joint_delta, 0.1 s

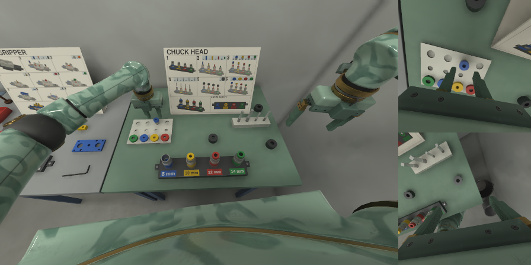R joints 112 88 -101 131 -125 115 -158, 323 -377 216, 0 -1 -100, -28 -96 1, 110. L joints 71 23 -72 74 103 -112 80, 543 147 72, -1 0 -100, -6 -100 0, 40. Torso joints 380. Base. Camera 122 -9 543, 54 -7 -84, -12 -99 0

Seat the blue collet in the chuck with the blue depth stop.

L494493503478478516478500 B500500500
